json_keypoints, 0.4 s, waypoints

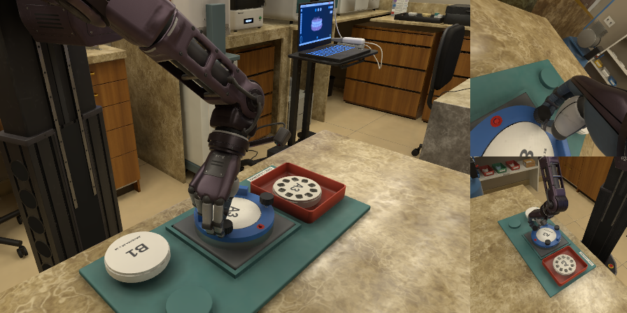R 495 -245 62, -1 1 -100, -2 -100 -1, 11, tips 5 27 103, 17 52 105, 5 48 103, -9 36 47, -18 35 43. Base. Camera 700 -678 427, -34 82 -45, 92 39 0
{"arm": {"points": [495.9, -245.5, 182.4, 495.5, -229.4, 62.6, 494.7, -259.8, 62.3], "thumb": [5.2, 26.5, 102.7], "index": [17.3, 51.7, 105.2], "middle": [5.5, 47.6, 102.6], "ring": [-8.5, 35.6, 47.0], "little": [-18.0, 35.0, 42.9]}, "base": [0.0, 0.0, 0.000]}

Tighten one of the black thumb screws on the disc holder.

{"arm": {"points": [501.4, -244.1, 183.9, 502.5, -232.8, 64.0, 499.0, -252.9, 63.8], "thumb": [15.1, 49.0, 94.3], "index": [17.6, 38.1, 100.8], "middle": [4.5, 42.3, 101.0], "ring": [-8.6, 36.2, 46.8], "little": [-17.4, 34.2, 43.0]}, "base": [0.0, 0.1, 0.000]}
